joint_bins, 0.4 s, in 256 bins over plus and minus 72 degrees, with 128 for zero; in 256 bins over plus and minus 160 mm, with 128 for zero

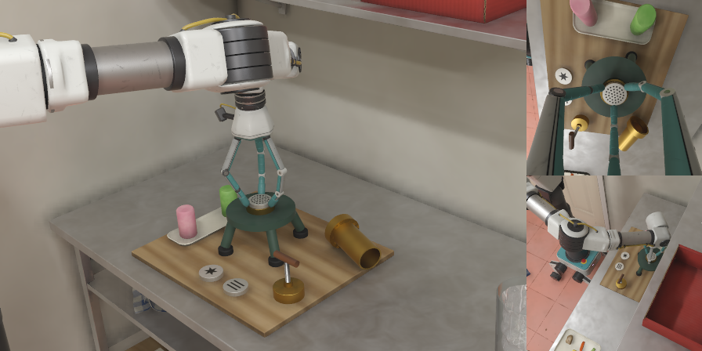R joints 85 17 -109 62 -85 70 -118, 614 -33 121, 0 0 -100, 95 -30 0, 45, tips 0 -28 199, 25 14 199, -26 15 199. Torso joints 484. Camera -252 -1180 873, 55 71 -44, 77 -64 -8

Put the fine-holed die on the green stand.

130 129 129 130 128 128 130 80 128 122 128 132 131 128 124 131 128 128
